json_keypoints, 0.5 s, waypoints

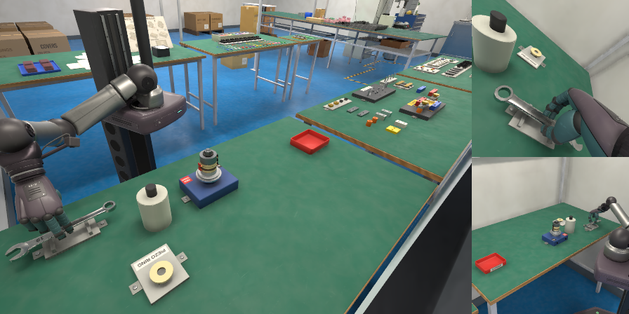R 289 -528 49, 0 0 -100, 92 -40 0, 15, tips 15 28 125, 24 57 125, 7 59 126, -10 43 56, -22 42 51. Base. Camera 810 -679 542, -35 74 -58, 89 46 4
{"arm": {"points": [289.0, -527.9, 169.3, 273.1, -520.9, 49.2, 305.2, -535.0, 49.3], "thumb": [15.4, 28.1, 125.2], "index": [24.1, 57.5, 125.4], "middle": [6.7, 58.9, 125.7], "ring": [-9.9, 43.0, 56.0], "little": [-21.6, 42.1, 51.2]}, "base": [0.0, 0.0, 0.000]}

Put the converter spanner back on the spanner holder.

{"arm": {"points": [290.8, -529.0, 164.2, 280.0, -524.3, 44.3, 298.4, -532.5, 44.0], "thumb": [18.7, 44.8, 121.0], "index": [22.0, 47.5, 121.7], "middle": [5.8, 52.7, 122.6], "ring": [-9.9, 43.2, 55.8], "little": [-21.9, 42.0, 51.5]}, "base": [0.0, 0.4, 0.000]}
